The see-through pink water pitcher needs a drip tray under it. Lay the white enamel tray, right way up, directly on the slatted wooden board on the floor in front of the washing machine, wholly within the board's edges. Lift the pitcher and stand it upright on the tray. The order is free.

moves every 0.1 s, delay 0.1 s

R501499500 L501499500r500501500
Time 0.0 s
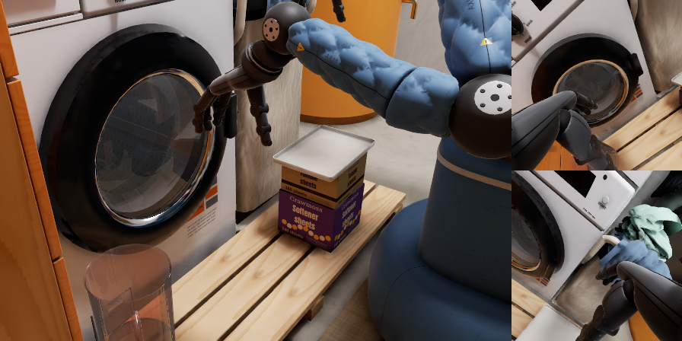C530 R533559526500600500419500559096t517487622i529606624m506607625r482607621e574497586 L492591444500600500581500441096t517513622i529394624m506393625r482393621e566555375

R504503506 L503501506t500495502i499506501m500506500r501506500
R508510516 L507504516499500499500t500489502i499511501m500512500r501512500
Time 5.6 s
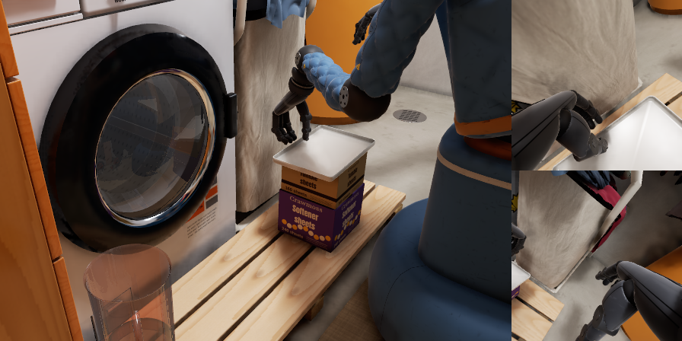C530 R585594597500600500419500559096t517487622i529606623m506607625r482607621e675523613 L528644547527594480576466444026t517475623i525432625m506432624r485431621e551584465

L500505499e493499501
L500504500e493498501
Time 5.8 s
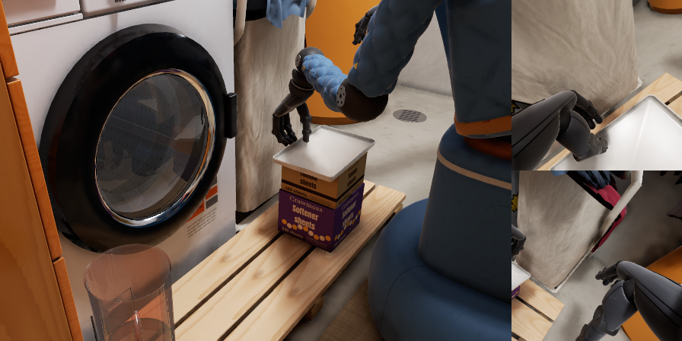C530 R585594597500600500419500559096t517487622i529606623m506607625r482607621e675523613 L528645546528594480576466444026t517475623i525432625m506432624r485431621e550584465

L500503500e493498501
L500503499e493498501
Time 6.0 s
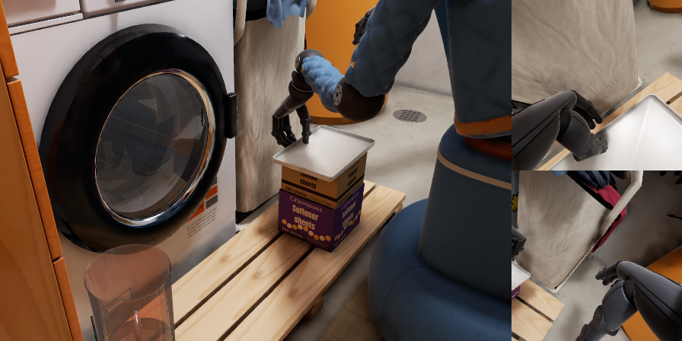C530 R585594597500600500419500559096t517487622i529606623m506607625r482607621e675523613 L528646547528594480576466444026t517475623i525432625m506432624r485431621e548584465

L500504499e493498501
L500504499e493498502
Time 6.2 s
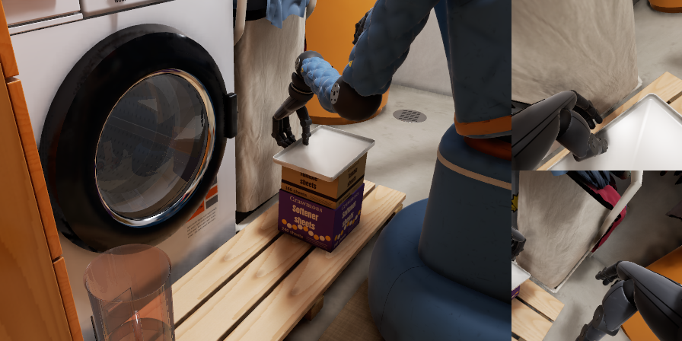C530 R585594597500600500419500559096t517487622i529606623m506607625r482607621e675523613 L528647547528594480576466444027t517475623i525432625m506432624r485431621e547583465

L500504499e494498501
L500499499t501498500e500499502
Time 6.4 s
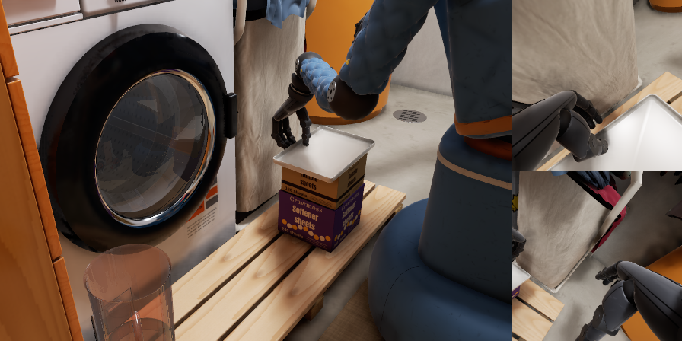C530 R585594597500600500419500559096t517487622i529606623m506607625r482607621e675523613 L528648547528594480576466444028t516477624i525432625m506432624r485431621e545583465

hold
Lt500497500
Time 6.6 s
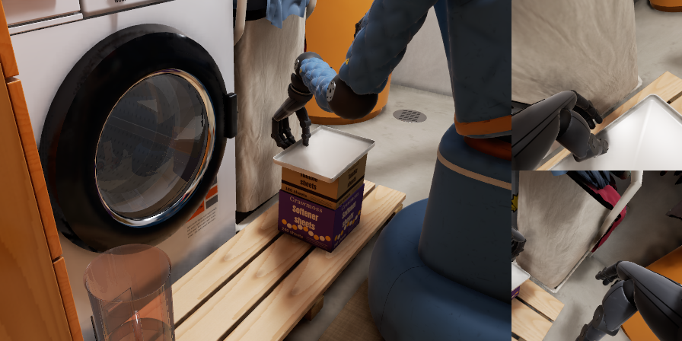C530 R585594597500600500419500559096t517487622i529606623m506607625r482607621e675523613 L528647547528594480576466444028t517476624i525432625m506432624r485431621e545583465

L501499499
hold
Lt501497500
Lt501496500i500502500r500501500
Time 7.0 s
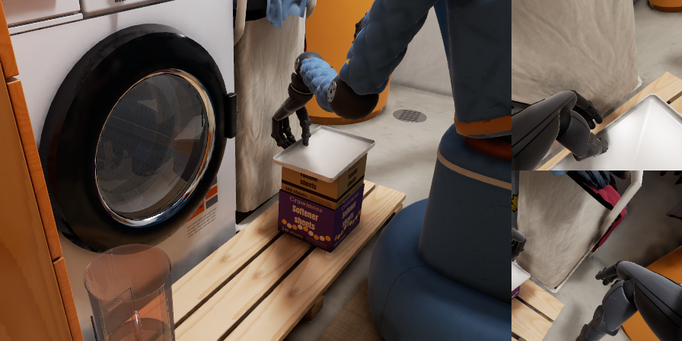C530 R585594597500600500419500559096t517487622i529606623m506607625r482607621e675523613 L528647547528594480576466444027t517475624i525432625m506432624r485431621e545583465

Lt500497499r500504500
L501499499t501490498i500506499m500502500r501507500e495499500
L501498499t502482495i499509497m500505499
